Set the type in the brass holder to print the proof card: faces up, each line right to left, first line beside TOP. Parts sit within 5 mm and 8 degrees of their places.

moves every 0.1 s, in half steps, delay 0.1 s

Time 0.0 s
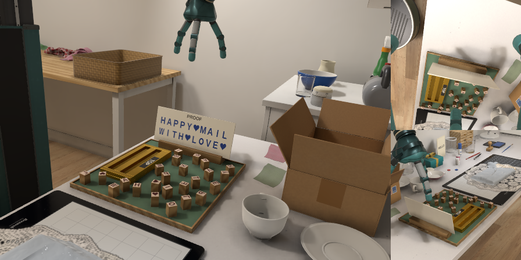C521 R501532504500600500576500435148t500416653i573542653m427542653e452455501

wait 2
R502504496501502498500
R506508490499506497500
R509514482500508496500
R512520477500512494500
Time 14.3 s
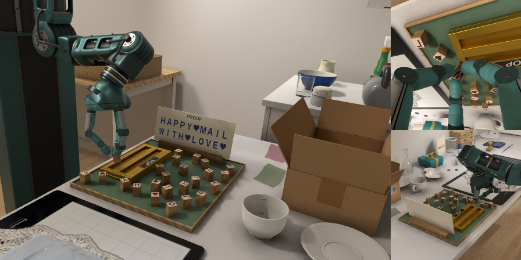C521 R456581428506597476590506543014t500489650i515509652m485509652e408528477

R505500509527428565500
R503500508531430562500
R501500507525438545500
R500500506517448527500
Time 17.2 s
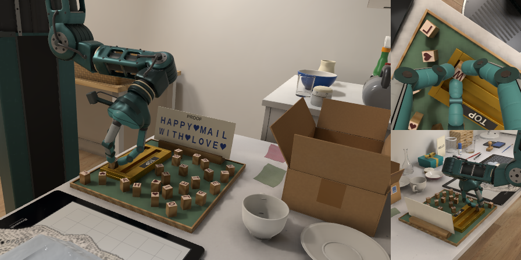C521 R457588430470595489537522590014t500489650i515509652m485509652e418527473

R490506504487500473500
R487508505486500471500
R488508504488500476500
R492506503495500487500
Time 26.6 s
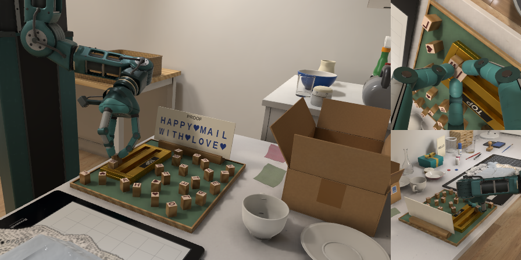C521 R455587435501586449547545576014t500489649i516509652m486508652e400527475

R497502503502500501500
R497502501502500505500
R503504499507500516500
R509506495513500527500
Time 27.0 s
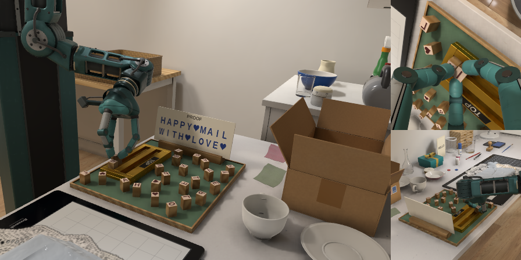C521 R455587435497587451544545577014t500489649i516509652m486508652e402527475

R509508493514500529500
R507510492512500524500
R504506495507500514500
hold
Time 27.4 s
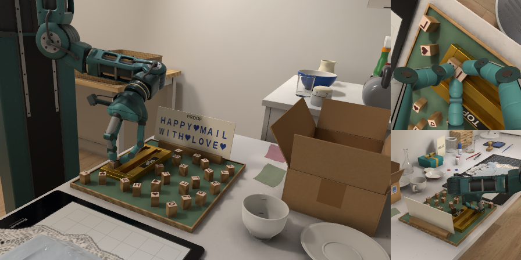C521 R457589434482589459537545581014t500489649i516509652m486508652e410528475

hold
hold
hold
hold
hold
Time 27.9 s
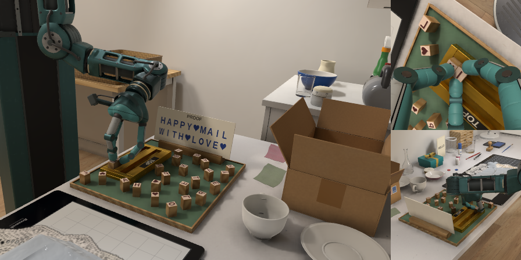C521 R457589434482589459537545581014t500489649i516509652m486508652e410528475

hold
hold
hold
hold
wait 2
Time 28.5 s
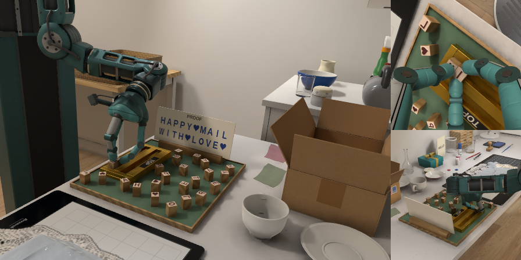C521 R457589434482589459537545581014t500489649i516509652m486508652e410528475

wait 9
Rt500497501i495497498m504498498
Rt500493502i499500499m499501499
R500500500500502500500t500491503i503501501m496502501
Rt500493502m496502501
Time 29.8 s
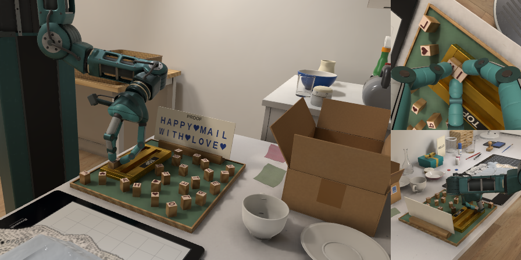C521 R457589434482589459537545581021t500482651i517510652m484509652e410528475

R500498500t500496501i503502501m496502501
R500492500i501501500m498501500
R503484499
R515464495500494500500
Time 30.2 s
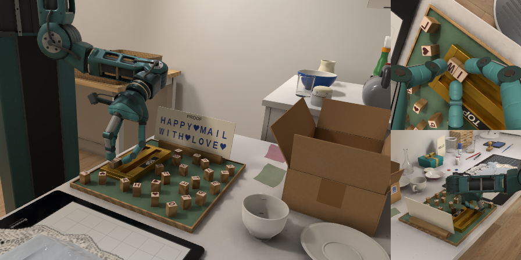C521 R457587434481589459537545581027t500478652i519511653m481511652e410528475

R532448490501486498500
R558450480503474499500
R579464472502464501500
R592480466500460500500
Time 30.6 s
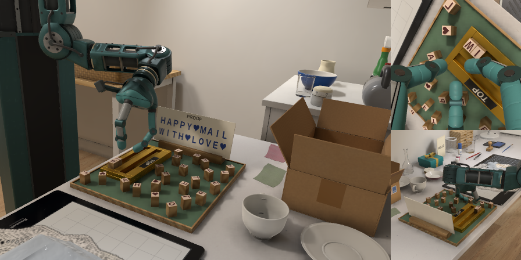C521 R468578430489590458523544587027t500478652i519511652m481511652e413528475

R594492467500458500500
R593498469498458499500
R593500469497458497500
R593510469496458498500
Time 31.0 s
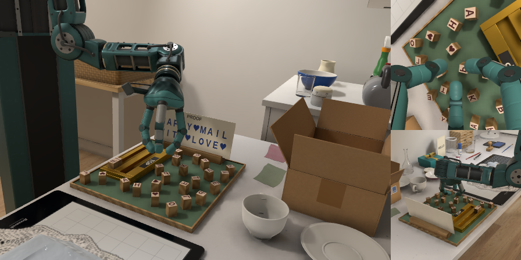C521 R489577423503590456495544589027t500478652i519511652m481511652e422527474

R586522470496462498500
R561536478496472498500
R535544488496484498500
R514532497499492497500
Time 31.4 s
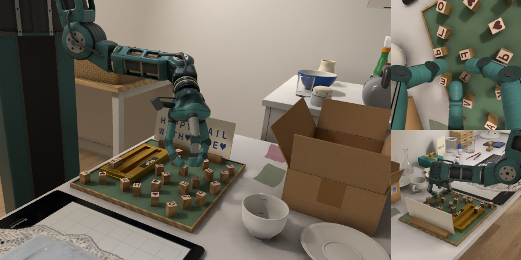C521 R503583418512588455477547585027t500478652i519511652m481511652e429526472

hold
hold
hold
R508510507500502500500
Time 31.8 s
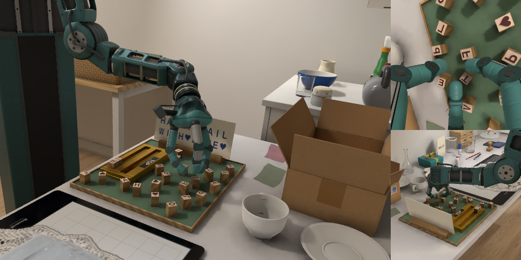C521 R503585418513588455476547585027t500478652i519511652m481511652e429526472

R516520513
R515526511500502500500
R505528504t500503500i498499500m502499500
R500518500t500505500i496497500m504498500
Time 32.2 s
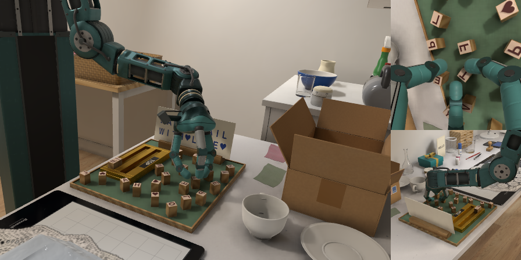C521 R506590420512588455477547585026t500479652i519511652m481511652e433525472

R498508499t500505500m504498500
R499502502t500505500i495497500m504498500
Rt500501499i498499499m502499499
R499494502t500503498i494497497m506497497
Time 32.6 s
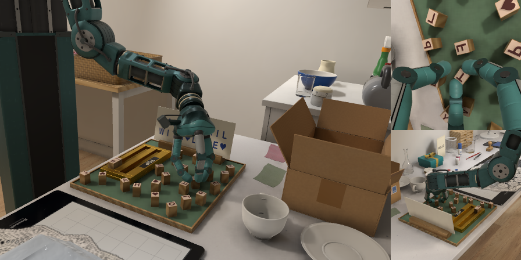C521 R506591420513588455478547585018t500485652i515509653m484509653e434525472

R497482501t500504497i492495495m508495495
R487462505500506500500t500504498
R469450511500514496500
R443460522501524492500
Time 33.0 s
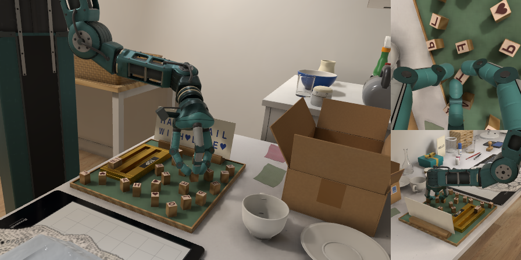C521 R503584421512588454482547586014t500489650i514508652m485509652e429526473

R420482532502534490500
R411496537500538489500
R411500537499538487500
R410500534499538487500
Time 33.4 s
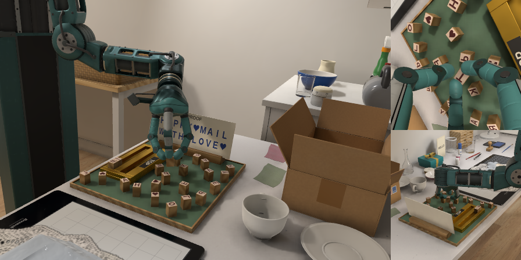C521 R485581429507587452509547588014t500489649i514508652m484509652e417527475

R408502534501540487500
R409502536501540487500
R412500535498538488500
R426500528497532490500
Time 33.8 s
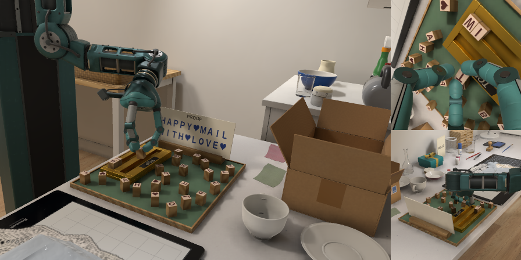C521 R465581436502587450538545581014t500489649i514508652m485509652e405527475

R444502520499524493500
R469502511500514496500
R491500505500506500500
R500500500
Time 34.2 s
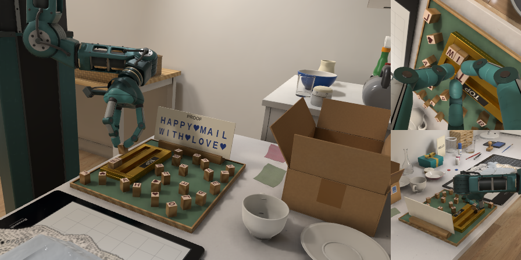C521 R457581439500586449549544575014t500489649i514508652m485509652e402527474

hold
hold
hold
hold
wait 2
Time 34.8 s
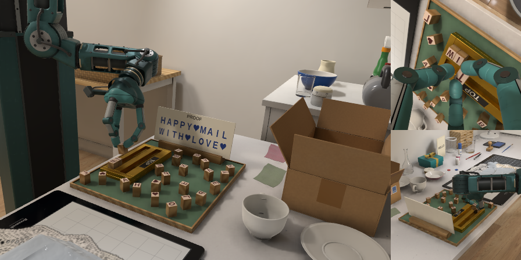C521 R457581439499586450548544575014t500489649i514508652m485509652e402527474

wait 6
R499514497
R497528492
R497528492
R497520497501500498500
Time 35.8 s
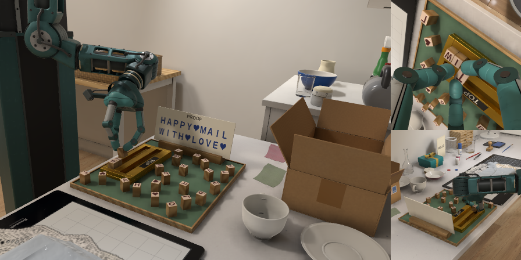C521 R457585438499586449548545575014t500489649i514508652m485509652e402527474

R498512499
R496506500
R497502503501500503500
R497502503502500505500
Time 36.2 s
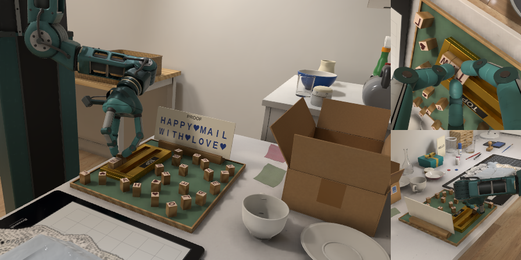C521 R456587438500586450549544575014t500489649i514508652m485509652e402527474

R503504499507500516500m507496497
R509506495513500527500
R514506493515500528500m507496497
R512510492512500524500
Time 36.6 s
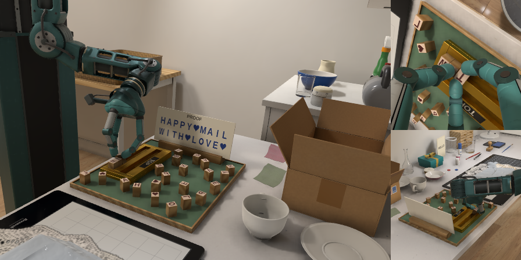C521 R457588438488589455543545578014t500489649i515508652m485509652e409528475

hold
R503502497502500505500
R498500499
hold
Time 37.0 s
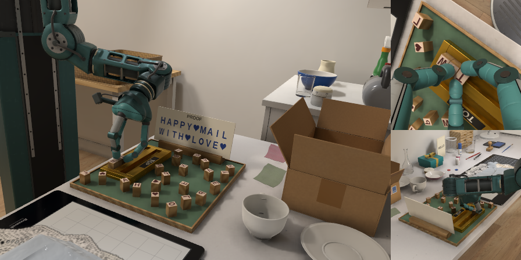C521 R458589437480589459539545580014t500489649i514508651m484509652e413528475

hold
hold
hold
hold
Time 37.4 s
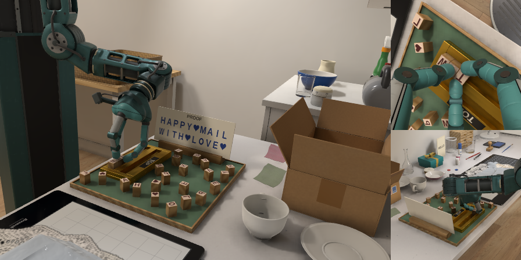C521 R458589437480589459539545580014t500489649i514508651m484509652e413528475

hold
hold
hold
hold
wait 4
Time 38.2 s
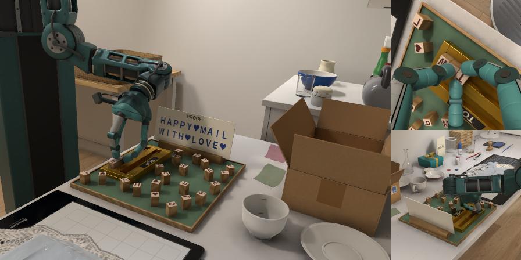C521 R458589437480589459539545580014t500489649i514508651m484509652e413528475

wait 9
Rt500496501i497498498m504498498
R500502500499502497500t500492502i502501500m500500499
Rt500490503i504503501m497502501
R500500500i505503501
R500498500
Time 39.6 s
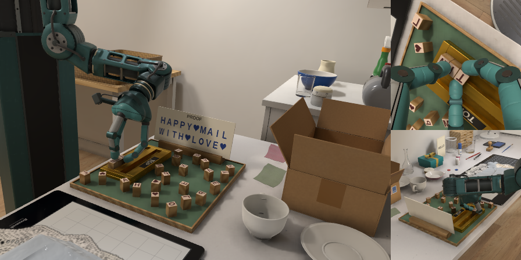C521 R458589437480589459540545580023t500480652i517510652m482510652e413528475

R500492500
R499486497503502497500i500500501
R495482485515502485500i499500500
R496482468528500468500
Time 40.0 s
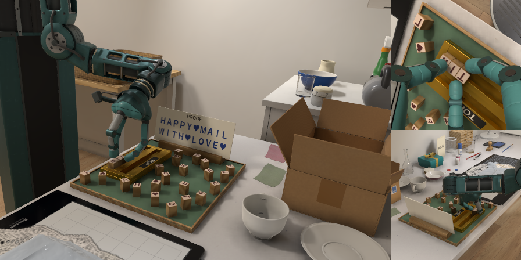C521 R458587437482590461542543580027t500478653i520511653m481511653e410528475

R515486443536500461500
R538494423536500459500
R562496407531500461500
R580500399523502466500i483490496
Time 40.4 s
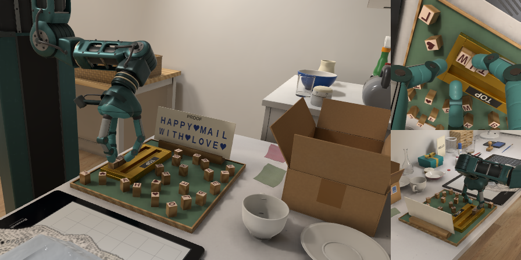C521 R461585426507599488549507587043t500478653i539523656m481511653e409527477

R584502405516502472500i467481494
R569502427511502479500i460477491
R543500459i460477487
R519500484497504492500i462478485
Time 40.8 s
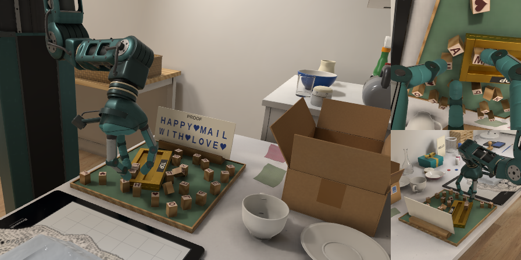C521 R473585411521598503548487587042t500478653i539522657m481511653e420527468

R517504490i459476483
hold
Ri504503503
Ri516510510
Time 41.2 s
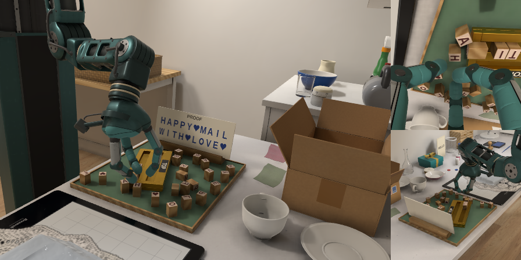C521 R475585409524597500548488587013t500478653i500500642m481511653e420527468

R496498505i517510509
R498498506i510506504
hold
R502502501
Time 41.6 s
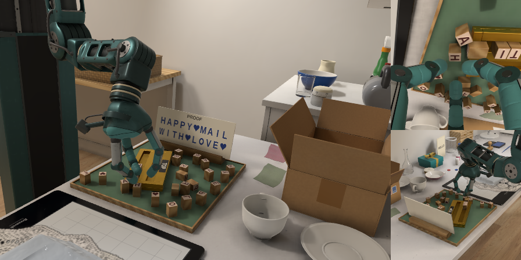C521 R475585409525597500549488587026t500478653i517510652m481511653e420527468

hold
hold
R498512499
R498526499
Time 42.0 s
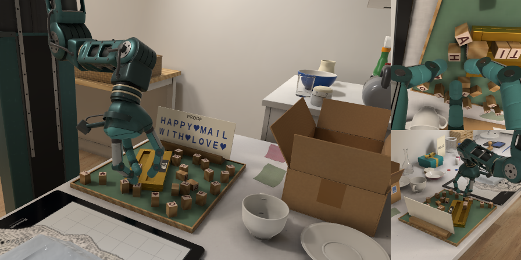C521 R475585409525597500549488586027t500478653i518511652m481511653e420527468

R501528498
R499528502t500503500i501501502m503498500
R498524504t500506500i502501504m505497500
Ri504502505m505497500
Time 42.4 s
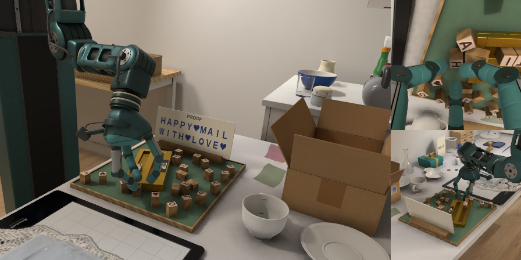C521 R475590409525597500549488587017t500480653i509505648m482510653e420527468

R498514506t500501499i508504504m502499499
R496512505t500504498i504502503m505497497
R496504505t500506497i503501502m507496496
R495490507501498503500
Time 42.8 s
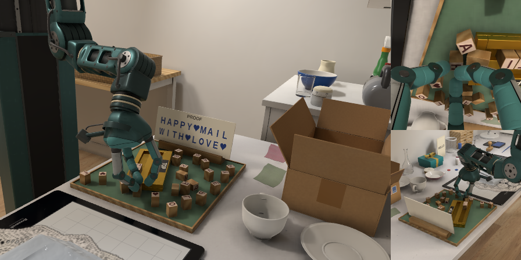C521 R475590409525597500549488587008t500484652i505503647m488507651e420527468

R493468517500488504500
R490452530501472509500t500502500i501500501
R482462553505450513500t500502499i498499499m503498499
R478482569508436516500t500497502i504502503m496503503
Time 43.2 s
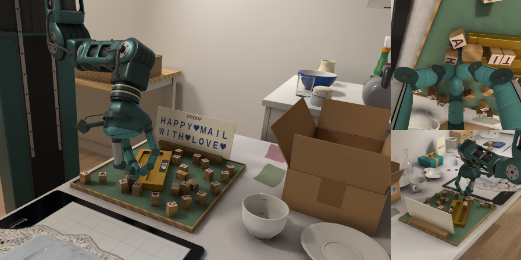C521 R473583414520598504536489593003t500489650i508505649m492505649e417527471

R485494548506454511500t500498502i502501502m498501502
R495498517t500496503i504503503m495503503
Rt500499501
Rt500498500i503502501
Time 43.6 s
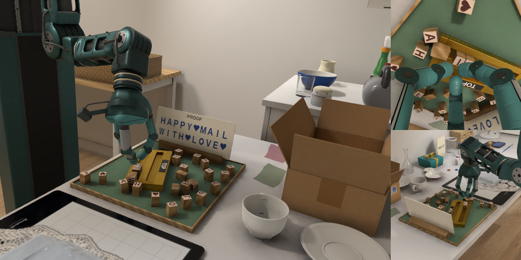C521 R470582422511599511511488599010t500486652i511506652m489506652e414528473

R501500498501518503500t500493500i507504500m494504500
R499500497502542505500t500493500m494504500
R500500496505568509500
R501500492506588511500
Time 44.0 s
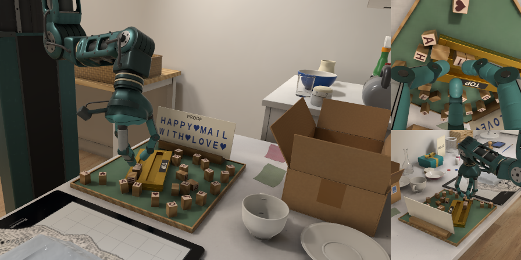C521 R470582422511599510532487594023t500479652i517510652m483510652e418527471

R502500490504598510500
R501500492502600505500
R498500495496596488500
R495500496489592469500
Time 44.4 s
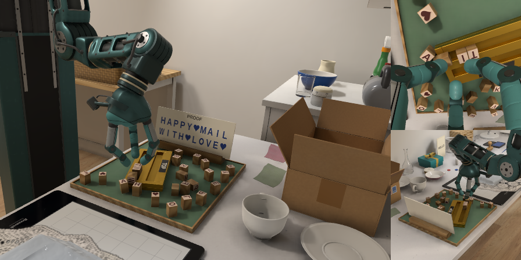C521 R471582420513599505586487549026t500479652i518511652m482511652e424526466

R493500497487592462500
R495500496492592462500
R499500493502594464500
R499502491510596465500
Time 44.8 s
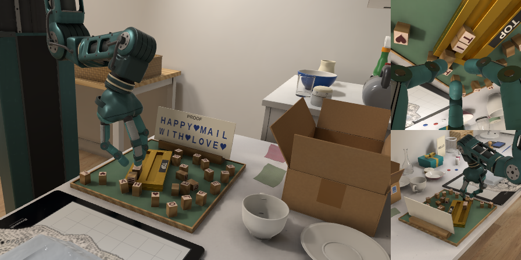C521 R470582419534592481592463487026t500479652i518511652m481511652e416527471

R499500491518596471500
R499500491523594475500
R502498490528594479500
R501500492534594486500
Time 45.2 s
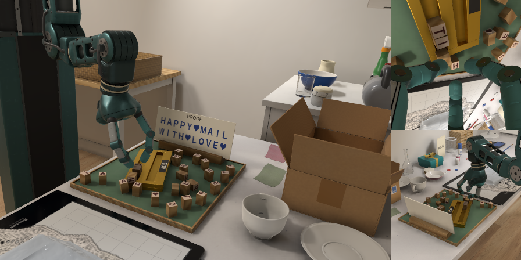C521 R470582417534588468551454428026t500479652i518511652m481511652e415527471

R501500492538594492500
R502500490542592498500
R502500490546590508500
R503498488550586516500
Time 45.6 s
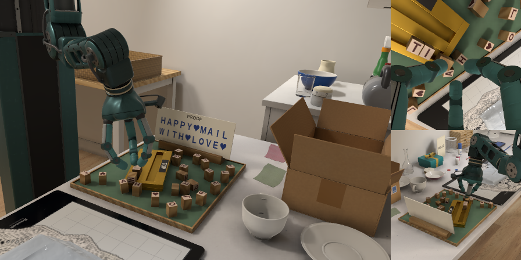C521 R470582415518595476488478403026t500479652i518511652m481511652e420526463

R500498489540588514500
R499500491522594509500
R498500495509586504500
R498500499503568499500
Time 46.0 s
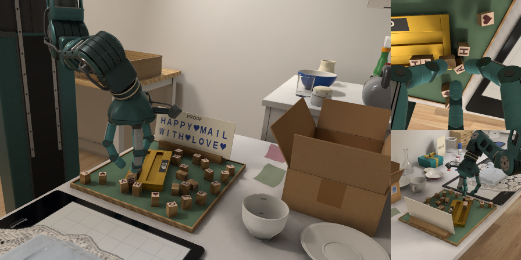C521 R470582413501600495430497428026t500479652i518511652m481511652e421526460

R498500499499542497500
hold
hold
hold
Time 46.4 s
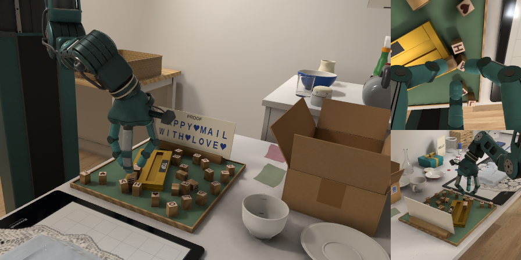C521 R470582413501600495414498448026t500479652i518511652m481511652e419526463

hold
hold
hold
R500500500499500502500
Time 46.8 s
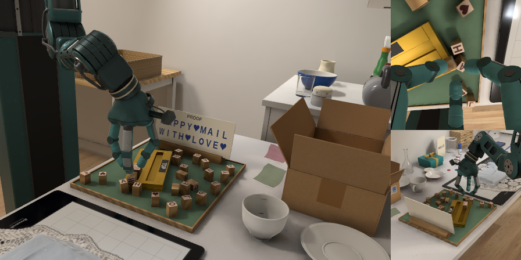C521 R470582413501600495415498448026t500479652i518511652m481511652e419526463

R499500497
hold
hold
hold
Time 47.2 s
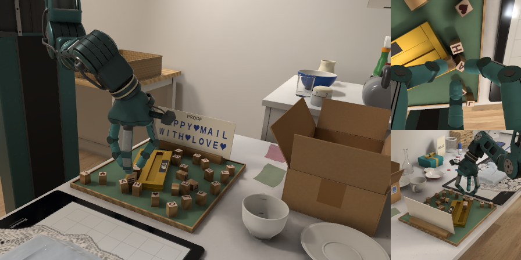C521 R469582413500600495415497448026t500479652i518511652m481511652e420526462

R502514501
R502530501
R501534503
R500528500t500502500i498499500m502499500
